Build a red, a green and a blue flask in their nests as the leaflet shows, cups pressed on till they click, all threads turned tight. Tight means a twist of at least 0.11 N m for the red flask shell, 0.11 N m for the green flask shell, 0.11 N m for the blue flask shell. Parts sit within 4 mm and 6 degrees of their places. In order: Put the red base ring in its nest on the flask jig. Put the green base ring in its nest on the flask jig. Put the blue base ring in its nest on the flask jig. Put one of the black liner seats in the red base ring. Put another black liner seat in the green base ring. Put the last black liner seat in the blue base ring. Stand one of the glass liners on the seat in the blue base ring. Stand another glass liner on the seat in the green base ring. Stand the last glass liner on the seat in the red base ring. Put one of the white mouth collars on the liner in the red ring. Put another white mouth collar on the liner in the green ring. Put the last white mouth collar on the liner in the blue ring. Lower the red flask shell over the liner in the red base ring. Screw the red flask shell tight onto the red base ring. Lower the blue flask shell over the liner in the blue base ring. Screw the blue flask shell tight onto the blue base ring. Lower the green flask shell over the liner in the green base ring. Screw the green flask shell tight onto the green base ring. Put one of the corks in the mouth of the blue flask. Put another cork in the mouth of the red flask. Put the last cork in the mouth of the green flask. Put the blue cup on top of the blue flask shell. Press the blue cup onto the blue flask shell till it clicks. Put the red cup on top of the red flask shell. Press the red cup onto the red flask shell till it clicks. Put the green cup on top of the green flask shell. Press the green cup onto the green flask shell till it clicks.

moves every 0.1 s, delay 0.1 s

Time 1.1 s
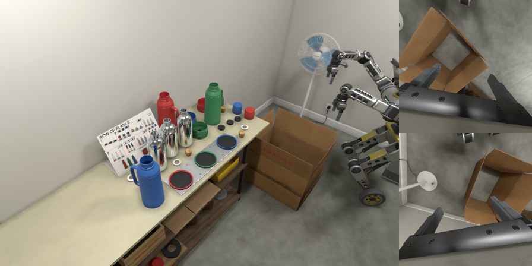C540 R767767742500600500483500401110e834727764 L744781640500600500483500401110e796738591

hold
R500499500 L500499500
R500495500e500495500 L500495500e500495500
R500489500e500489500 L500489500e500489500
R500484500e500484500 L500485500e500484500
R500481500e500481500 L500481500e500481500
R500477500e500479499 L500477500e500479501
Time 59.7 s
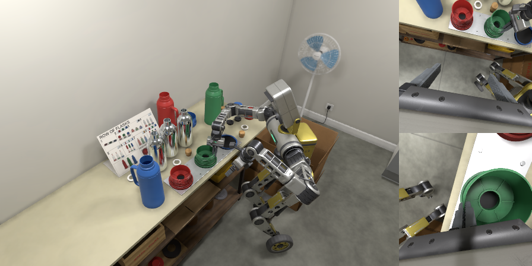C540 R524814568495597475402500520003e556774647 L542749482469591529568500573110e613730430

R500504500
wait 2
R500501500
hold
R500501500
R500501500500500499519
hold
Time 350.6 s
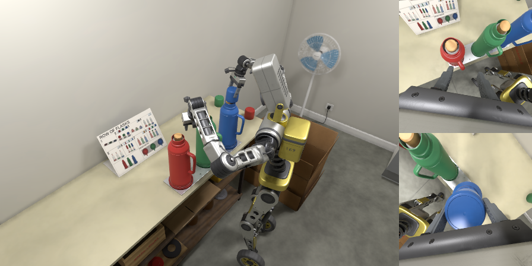C540 R550724618474596490466500594078e625700650 L490707512490591540597500525055e522687430

R497510499
R500505500
hold
hold
hold
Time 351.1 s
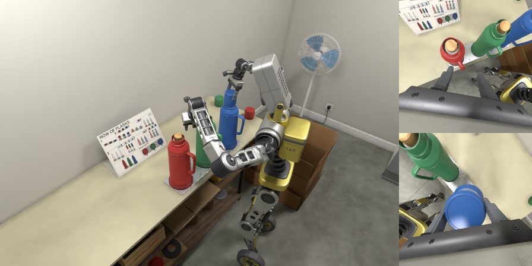C540 R548728617474596490465500594078e624701650 L490707512490591540597500525055e522688430

R500508500
R500515500
R500515500
R500511500
R500509500
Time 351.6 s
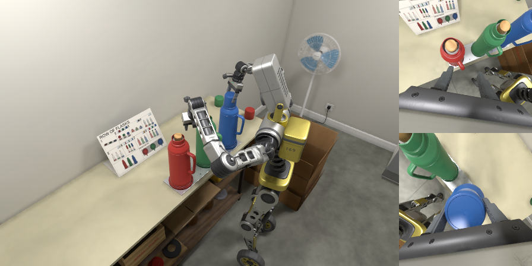C540 R548732617474596490465500594078e625703651 L490707512490591540597500525055e522687430

R499512500
R499512501500502499500
R500512501500504498500
R499512501499506498500
R498512501499507498500
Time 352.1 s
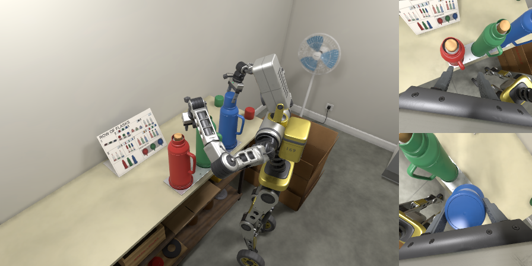C540 R548733617472596490466500594078e625703651 L490707512490591541597500525055e522687430

R499512500499509498500
R499512500500509498500
R500512501500508498500
R501511502499509498500
R500511502499510498500
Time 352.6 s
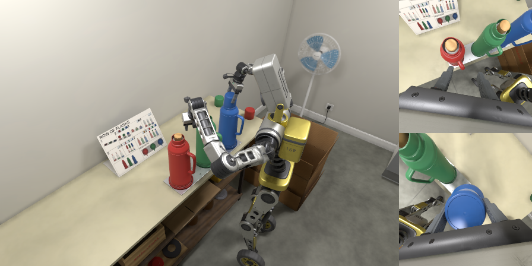C540 R548733617471595493473499596078e625703651 L490707512490591541597500525055e522688430

R500511502499508497500
R499511502499508497500
R499511502498509498500
R500511502498506498500
R501511502499502498500
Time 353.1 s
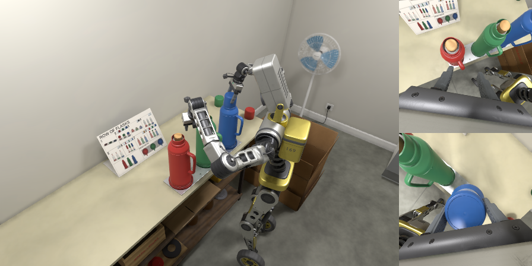C540 R547733617471595495480499598078e625703651 L490707512490591541597500525055e522688430

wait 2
R501506502
R501503502499501497500
R501502501499498498500e499497499
R501502500499496498500e501498500
R501502500499497499500
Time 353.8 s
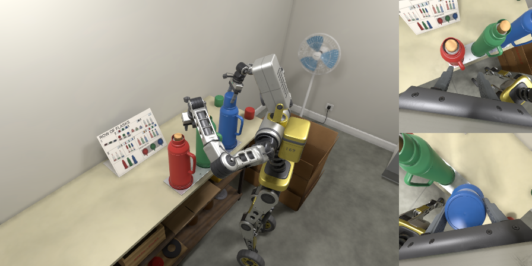C540 R548733617472596494479500598078e625703651 L490707512490591540597500525055e522688430

hold
hold
R500502500499499499516
hold
hold
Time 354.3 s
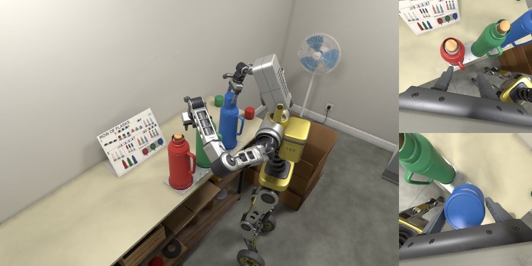C540 R548733617473596494476500597094e625702651 L490707512490591540597500525055e522688430

hold
R499495500
R499488500
R498481500
R498475499
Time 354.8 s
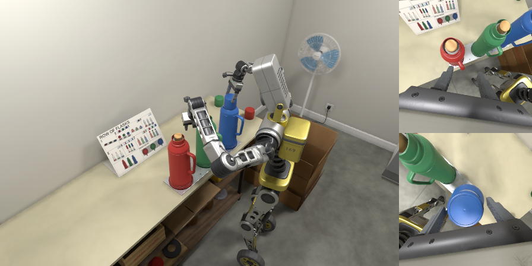C540 R547730617473596493476501597094e624702651 L490707512490591540597500525055e522688430

R498476499
R498483499
R498491500
R500496500
R500499500
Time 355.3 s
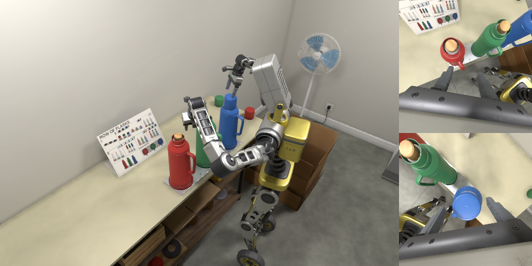C540 R546721617473596493476501597094e620698650 L490707512490591540597500525055e522688430

hold
R500501500500500500460
R500501500500500500460
R500500500500500500464
hold
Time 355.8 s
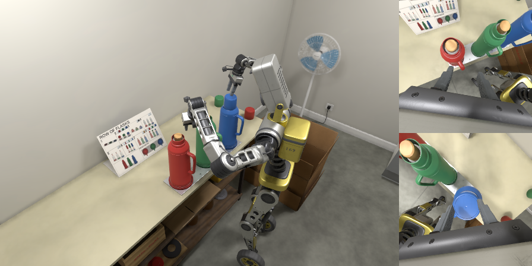C540 R546721617473596493476500597041e620698650 L490707512490591540597500525055e522688430

R500500500
hold
R500504500
R500511500
R500516500
R500518500
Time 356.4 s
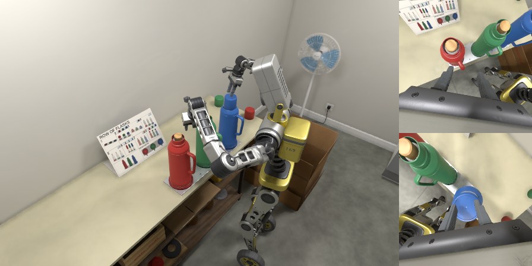C540 R546724617473596493476500597040e621699650 L490707512490591540597500525055e522688430

R500518500
R501517500
R500520500500499498500e505503501
R500520501500498497500
R500520501500499497500
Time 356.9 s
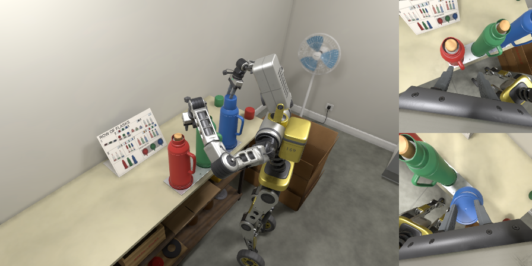C540 R546726617471595493476500597040e623700650 L490707512490591541597500525055e522687430

R500520501500502497500
R500515501500503497500
R500508501
R500501501500500497500
R500495500
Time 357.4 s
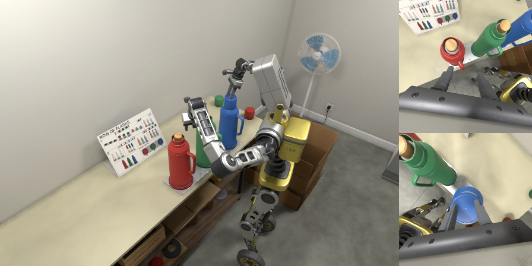C540 R546726617472596493477500597040e623700650 L490707512490591541597500525055e522688430

R500493500500499500540
R500495499500500500540
R500498500500500500533
hold
hold
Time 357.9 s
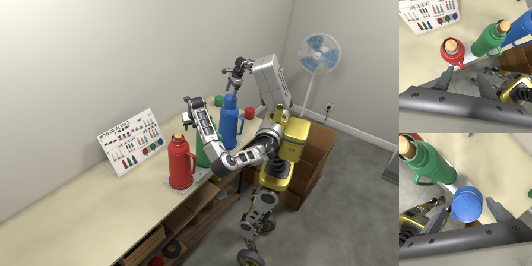C540 R546725617473596493476500597094e621699650 L490707512490591540597500525055e522688430

hold
R501506500
R502516501
R503522501
R503521500
R502514500
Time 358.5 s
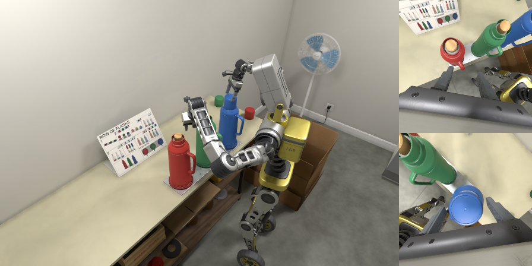C540 R547730617473596493476501597094e623701650 L490707512490591540597500525055e522688430

hold
R500501500
hold
R500500500500500500460
R500500500500500500460
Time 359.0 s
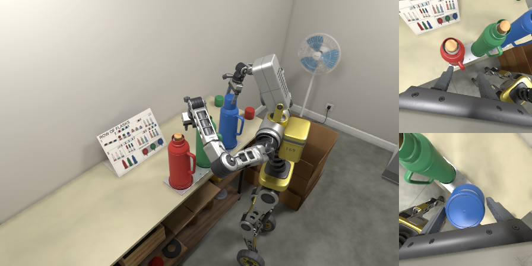C540 R548734617473596493476501597094e625703651 L490707512490591540597500525055e522688430

R500500500500500500460
R500500500500500500490
R500499501500500500490
R500496501500500500490
R500495501500500500490
